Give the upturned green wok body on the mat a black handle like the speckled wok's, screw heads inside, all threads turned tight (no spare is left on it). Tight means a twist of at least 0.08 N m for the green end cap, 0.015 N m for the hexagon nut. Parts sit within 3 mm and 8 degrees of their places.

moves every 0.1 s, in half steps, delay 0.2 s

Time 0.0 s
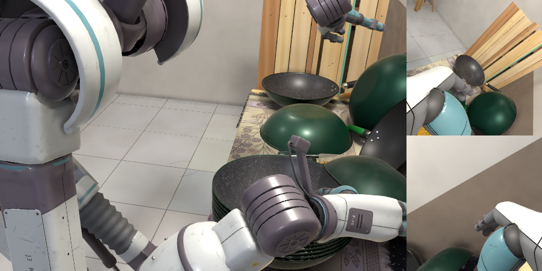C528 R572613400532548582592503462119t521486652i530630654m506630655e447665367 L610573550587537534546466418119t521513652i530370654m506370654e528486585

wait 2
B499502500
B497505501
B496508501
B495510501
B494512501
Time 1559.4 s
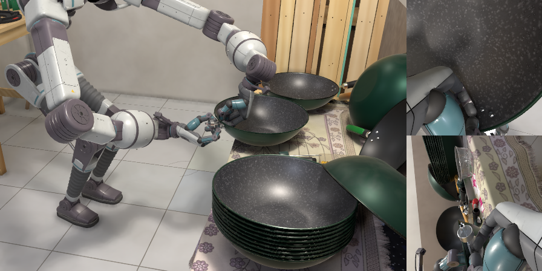C528 R518678619586450511540551424000t524546633i527571636m508554593e399650558 L519678620414544474470416455000t524454634i527432635m509446585e520614730

Rt500500499i500498499
Rt500502498i500496498m500500498
Rt500504497i501493497m501499496
R500500500t501506497i501493497
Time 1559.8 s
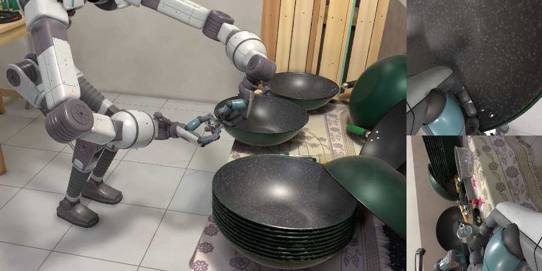C528 R519678619586450511540551424000t524547633i527570636m508554592e399650558 L519678620414544474470416455000t524454634i527432635m509446585e520614730

R500500500507496503500m500500496
R500498500522490508500m500500496
R498498500531486510500m500500496
R498498500533484510500m500500496e486476472
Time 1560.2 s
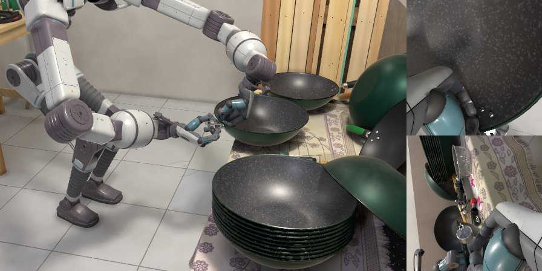C528 R519678619586451511541557429000t525547633i527569636m509554587e398649556 L519678620414544474470416455000t524454634i527432635m509446585e520614730

R498498502533482510500
R500498500533482512500m500500496
R500498500533482512500
R498498500533484512500t500506497m500501497
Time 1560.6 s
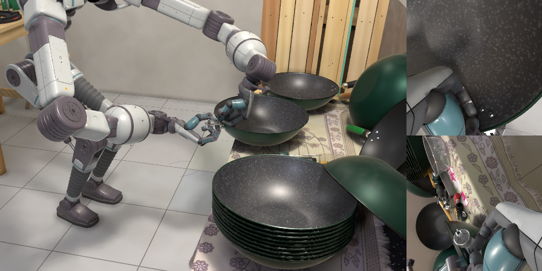C528 R518678619589455509544578455000t525547633i527569636m509554582e394644550 L519678620414544474470416455000t524454634i527432635m509446585e520614730

R498498500533484512500
R500498500533482512500
R500498500526486509500m500501498
R500498500
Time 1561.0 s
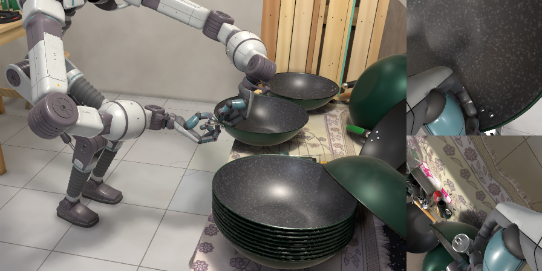C528 R518678619591460510541589481000t524547633i527569636m509555580e390638545 L519678620414544474470416455000t524454634i527432635m509446585e520614730

hold
Rt501504498i501496497
Rt501502498i501497498m500500501
Rt500501499i500498499
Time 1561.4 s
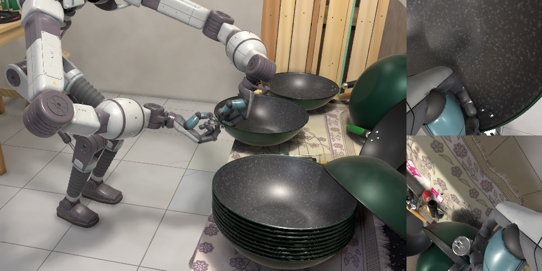C528 R518678619591461510541590484000t524547633i527569636m509556578e389637544 L519678620414544474470416455000t524454634i527432635m509446585e520614730

Rt500500501i500499500m500500499
Rt500499500i500501500m500500499
Ri500501500
Rt500498500i500502500
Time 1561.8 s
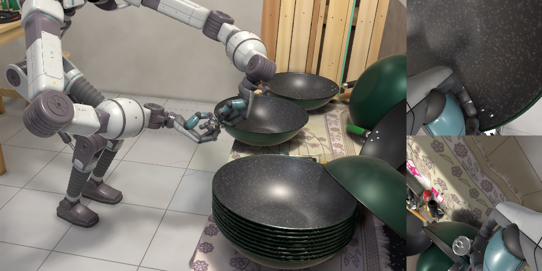C528 R518678619591461510541590484000t524547633i527570636m509556578e389637544 L519678620414544474470416455000t524454634i527432635m509446585e520614730

Rt500498500
Rt500498500i499503500m500499503
Rt500498500m500498508
Rm500498509
Rm500499509
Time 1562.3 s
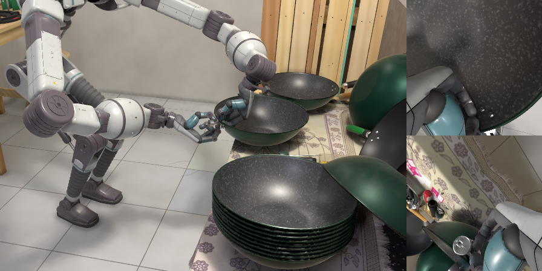C528 R518678619591461510541590484000t524544633i527573636m509554581e389637544 L519678620414544474470416455000t524454634i527432635m509446585e520614730

R500502500493502497500m500501507
R498502498480510494500m500500503
R498502498469514490500m500500503e520520520
R500502500465516489500m500500502 Lt501497498
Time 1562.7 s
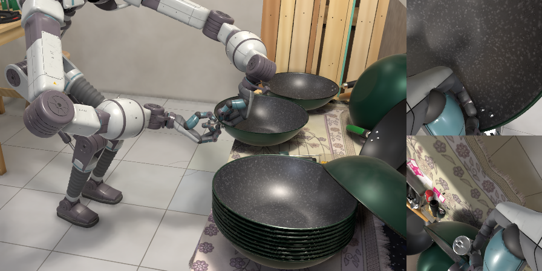C528 R518678619591459510542588476000t524543633i527574636m509554591e390639545 L519678620414544474470416455000t524454634i527432635m509446585e520614730

R502502500465518489500 L500500498
R500502500467518488500
R502500500467516488500
R502500502467516488500
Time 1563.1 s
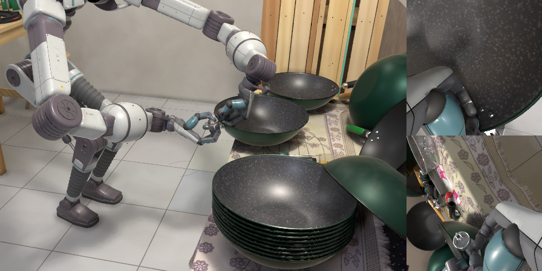C528 R518678619589455510544575450000t524543633i527574636m509554593e394644550 L519678620414544474470416455000t524454634i527432635m509446585e520614730

R502502500467518488500
R504500499469518488500
R504500499476514491500e521512522
hold
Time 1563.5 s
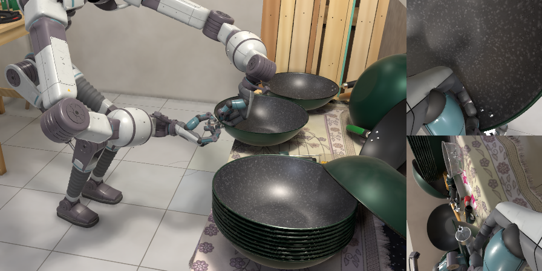C528 R518678618586451511541556428000t524543633i527574636m509554593e398649556 L519678620414544474470416455000t524454634i527431635m509446585e520614730

R500500500498502498500
Ri500499499
hold
Rt500503500i500496500
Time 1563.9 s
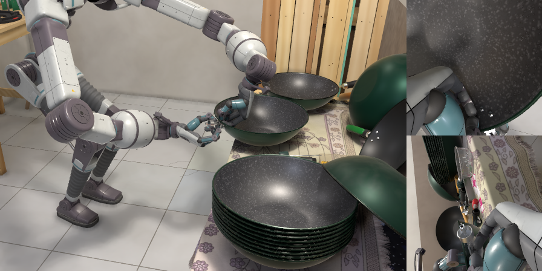C528 R518678618586450511540551424000t524543633i527573635m509554593e400649558 L519678620414544474470416455000t524454634i527431635m509446585e520614730

Rt500505500i500495500
hold
Rt500504500i500499500
Rt500499500
Rt501501498i501497498m500500499
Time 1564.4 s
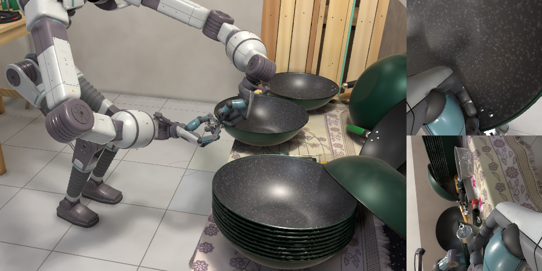C528 R518678618586450511540551424000t524547633i527570636m509554593e399649558 L519678620414544474470416455000t524454634i527431635m509446585e520614730

Rt501503497i501494497m500500496
Rt501505497i501493496
Rm500500496
Ri501494497m500500496
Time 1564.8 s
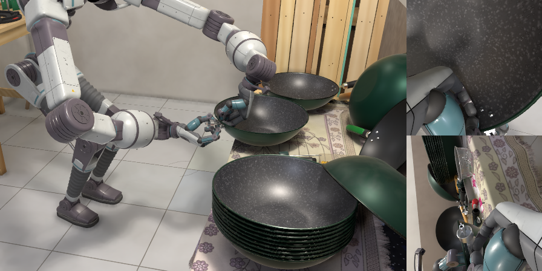C528 R518678618586450511540551424000t524547633i527570635m509554589e400649558 L519678620414544474470416455000t524454634i527431635m509446585e520614730

Rm500500496
Rm500500496
R500498502507496503500m500500496
R498498502522490506500
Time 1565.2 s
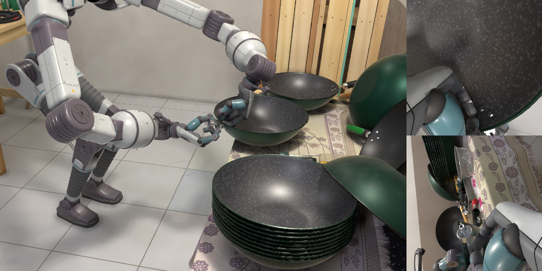C528 R518678618586450511540551424000t524547633i527570635m509554585e400649558 L519678620414544474470416455000t524454634i527431635m509446585e520614730

R498498500531486510500m500500496
R498498500533484512500
R498498500533482512500
R498498500533482512500m500502498
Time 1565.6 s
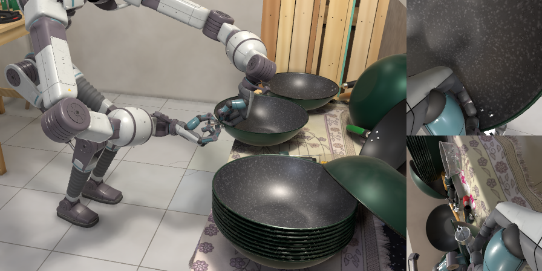C528 R518678619588453510543567439000t524547633i527570635m509554580e396647554 L519678620414544474470416455000t524454634i527432635m509446585e520614730

R498498500533484512500
R498498500533484510500e486470470
R498498500533482510500
R498498500533482512500
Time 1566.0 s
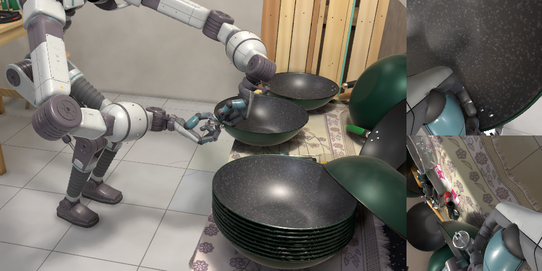C528 R518678619590457509543583464000t524547633i527570636m509556578e392641548 L519678620414544474470416455000t524454634i527432635m509446585e520614730

R498498500526486509500
hold
R500500500502498502500
hold
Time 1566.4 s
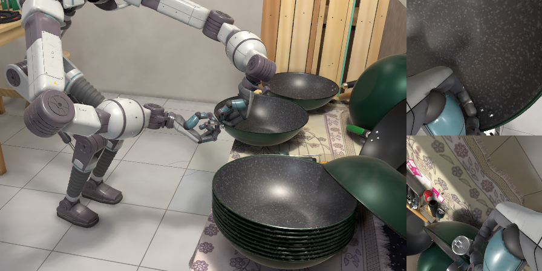C528 R518678619591460510541590484000t524547633i527570635m509556578e389637544 L519678620414544474470416455000t524454634i527432635m509446585e520614730

hold
Rt500503499i500497499
Rt500499500i500499500
Ri500501500
hold
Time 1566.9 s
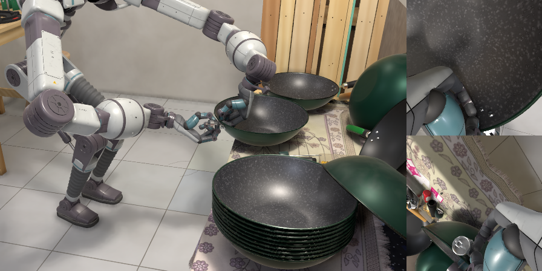C528 R518678619591460510541590484000t524547633i527569636m509556578e389637544 L519678620414544474470416455000t524454634i527432635m509446585e520614730

Rt500498500i500502500
Rt500498500i500503500m500499505
Rt500498500m500498509
Rm500499510
R500500498491504498500m500500509
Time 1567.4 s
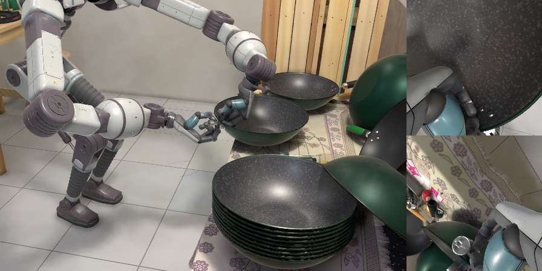C528 R518678619591460510541590484000t524545633i527572636m509555583e389637544 L519678620414544474470416455000t524454634i527432635m509446585e520614730

R500502498478510494500
R500502500469514490500m500500504
R500502500467516488500
R500502500467518488500
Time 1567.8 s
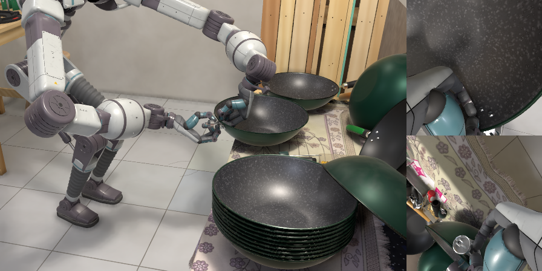C528 R518678619591459510542586473000t524544633i527573636m509555591e391640546 L519678620414544474470416455000t524454634i527432635m509446585e520614730

R500502500467518488500
R500502500467516488500e524524528
R502502500467516488500
R504500499467518488500
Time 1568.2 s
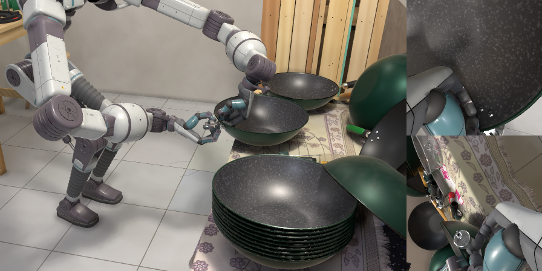C528 R518678619588454511544570444000t524544633i527573636m509554593e395645552 L519678620414544474470416455000t524454634i527432635m509446585e520614730

R502500502467518488500
R502500500476514491500
R502500500489506496500
R500500500498502498500
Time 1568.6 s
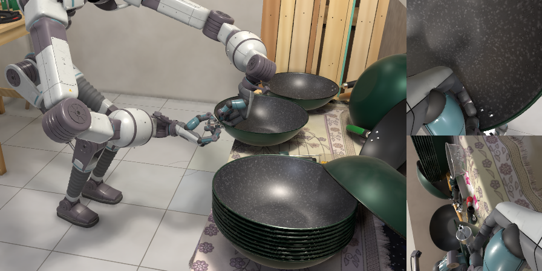C528 R518678619586450512540552425000t524544633i527573636m509554593e399650557 L519678620414544474470416455000t524454634i527432635m509446585e520614730

hold
hold
Rt500503501i500496500
Rt500504501i500495500
